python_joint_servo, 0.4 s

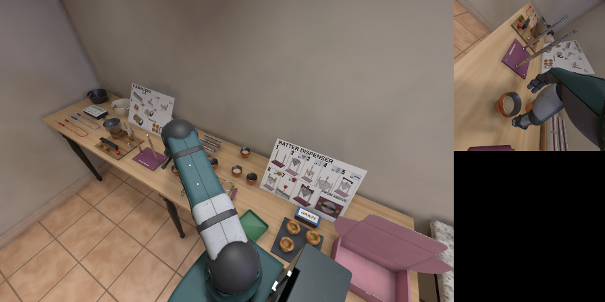R joints 25 64 79 -3 -19, 676 -288 108, -3 -21 -98, 99 -17 0, 72, tips 15 3 124, 21 90 125, 4 90 126. Torso joints 841. Base. Head -52 45. Camera -10 109 935, 43 -56 -71, -79 -62 0
arm.servo_j([0.442, 1.123, 1.385, -0.044, -0.339])
arm.gripper.move(0.072)
arm.move_thumb(0.015, 0.003, 0.124)
arm.move_index(0.021, 0.090, 0.125)
arm.move_middle(0.004, 0.090, 0.126)
torso.move(0.841)
base.move(0.000, 0.000, 0.000)
head.move(-0.907, 0.787)

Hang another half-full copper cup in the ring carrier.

arm.servo_j([0.437, 1.206, 1.332, -0.076, -0.335])
arm.gripper.move(0.061)
arm.move_thumb(0.015, 0.008, 0.124)
arm.move_index(0.021, 0.085, 0.125)
arm.move_middle(0.004, 0.085, 0.126)
head.move(-0.906, 0.787)
